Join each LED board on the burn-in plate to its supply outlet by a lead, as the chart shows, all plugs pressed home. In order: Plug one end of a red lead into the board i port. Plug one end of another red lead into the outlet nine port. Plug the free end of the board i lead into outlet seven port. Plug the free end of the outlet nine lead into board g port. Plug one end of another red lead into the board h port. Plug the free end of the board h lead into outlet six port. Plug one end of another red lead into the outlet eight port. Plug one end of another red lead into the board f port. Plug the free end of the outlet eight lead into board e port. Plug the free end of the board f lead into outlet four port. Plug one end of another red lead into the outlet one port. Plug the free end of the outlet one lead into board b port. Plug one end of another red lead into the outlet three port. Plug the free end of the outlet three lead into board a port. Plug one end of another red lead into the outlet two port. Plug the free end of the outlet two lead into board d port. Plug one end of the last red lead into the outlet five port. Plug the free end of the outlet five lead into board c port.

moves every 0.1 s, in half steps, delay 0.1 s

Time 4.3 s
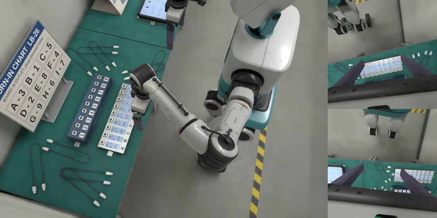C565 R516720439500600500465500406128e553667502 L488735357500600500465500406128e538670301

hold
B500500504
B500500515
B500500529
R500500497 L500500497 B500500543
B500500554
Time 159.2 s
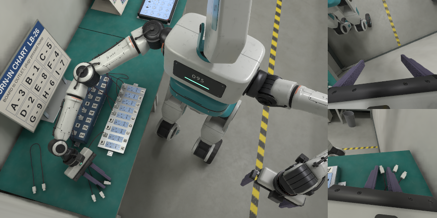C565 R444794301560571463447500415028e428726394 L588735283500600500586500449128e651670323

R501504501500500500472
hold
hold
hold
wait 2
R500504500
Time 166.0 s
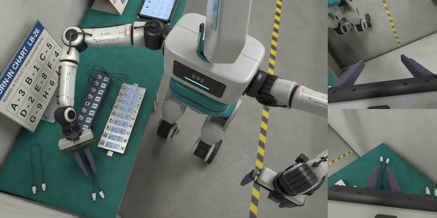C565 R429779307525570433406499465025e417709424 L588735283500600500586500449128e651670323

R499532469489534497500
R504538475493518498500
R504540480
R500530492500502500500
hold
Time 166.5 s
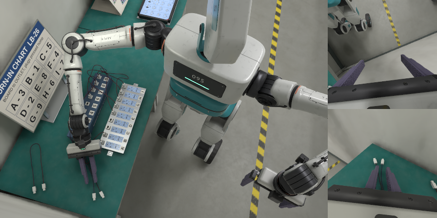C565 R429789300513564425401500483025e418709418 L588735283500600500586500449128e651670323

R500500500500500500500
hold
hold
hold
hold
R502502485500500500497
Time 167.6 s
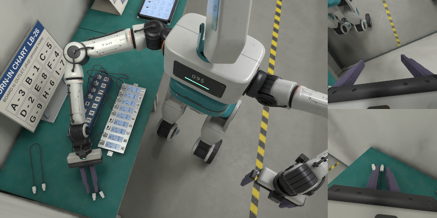C565 R431790290513564425401500483022e419712409 L588735283500600500586500449128e651670323

R502518485
R500514494
R499512499
R500510500
hold
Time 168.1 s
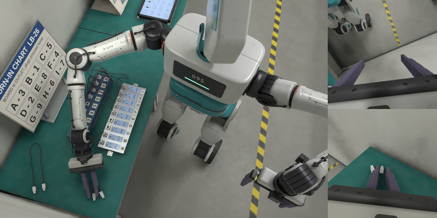C565 R431794287513564425401500483022e421716405 L588735283500600500586500449128e651670323

hold
R500502500500502500478
hold
hold
hold
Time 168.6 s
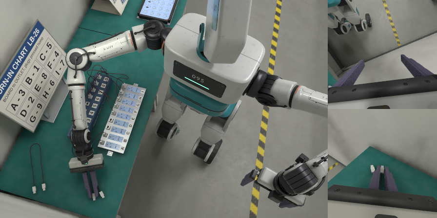C565 R431794287513564424401500484014e421716405 L588735283500600500586500449128e651670323

hold
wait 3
R501476499501498501500
R506452503504494502500e494464505
R518440526515482511500e492444512
R532446557527470524500
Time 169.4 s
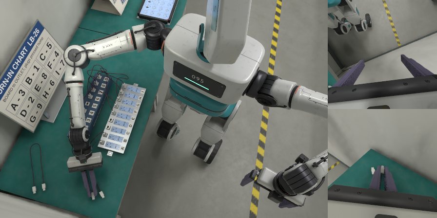C565 R432789288513565425402499482012e421712405 L587735283500600500586500449128e651670323

R530460578534464531500
R522476588538462533500
R509488591539462535500
R498492593539464535500e506454503
R485478594538466536500e507450505
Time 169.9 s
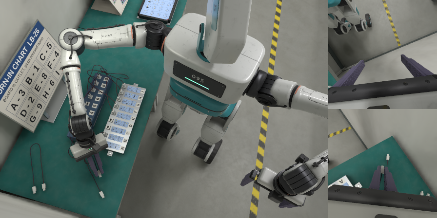C565 R438780311510590457418483446012e420696410 L588735283500600500586500449128e651670323

R475460592538466536500e510446508
R466450590538468536500
R459446588538472536500
R450450588538472539500e508468509
R443462589540472542500e504482507
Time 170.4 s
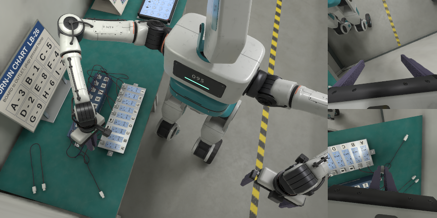C565 R429767336485598488445482419012e422683414 L588735283500600500586500449128e651670323

R439486587539476543500e500502500
R435508583539478543500e496516496
R436526579537480544500e492532488
R441536569535482541500e494532481
R464544543523490528500e497526479
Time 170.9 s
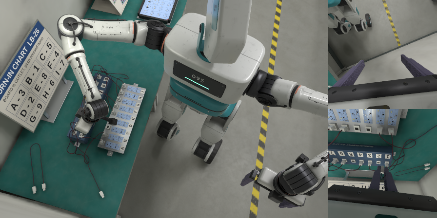C565 R412768359447584514469496405012e421685415 L588735283500600500586500449128e651670323

R486544518511496512500e497530481
R497528506
R500510500
hold
hold
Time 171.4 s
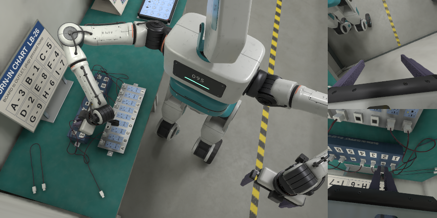C565 R408775363439577518473501404012e420690412 L588735283500600500586500449128e651670323

R500500500
hold
hold
R500506500
R500510500
R501512499
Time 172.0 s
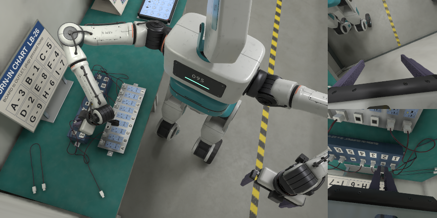C565 R408776363440578518473501404012e420691412 L588735283500600500586500449128e651670323

R501514499
R500514500
R500514500e499514499
R500518500e496522504
R499522501e496526504
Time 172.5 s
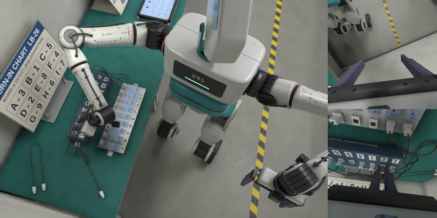C565 R409778362439577518473501404012e420693410 L588735283500600500586500449128e651670323

R499522501
R499522501
hold
hold
hold
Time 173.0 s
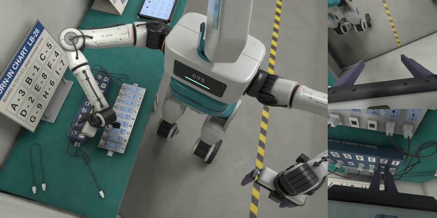C565 R409780362438576519472501404012e420696410 L588735283500600500586500449128e651670323

R500508500
R500498500499500496513
R501496499
hold
hold
R501496499
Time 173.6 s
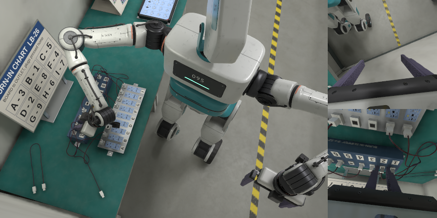C565 R409779362439577518472501404025e419695411 L587735283500600500586500449128e651670323

R516476494
R528450486499498499500
R521426473497490497500
R505418455497478497500e507458510
R487444423494460500500e507468505
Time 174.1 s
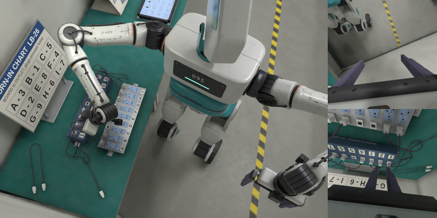C565 R413769359440578515476500403025e420691411 L588735283500600500586500449128e651670323

R474476394491444502500e503488503
R469492382493436507500
R472494382494434514500
R477486388495434521500
R483478394497436524500e500498500
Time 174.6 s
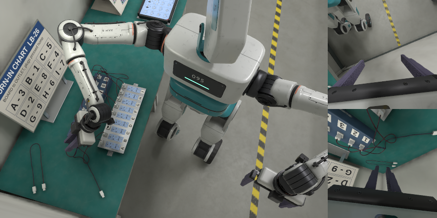C565 R407760328438574475533495406025e421688412 L587735283500600500586500449128e651670323

R487470402499438528500e501494499
R489466407500438533500e500496503
R494466416501440537500
R501464424502442538500e496516504
R505464431502444541500
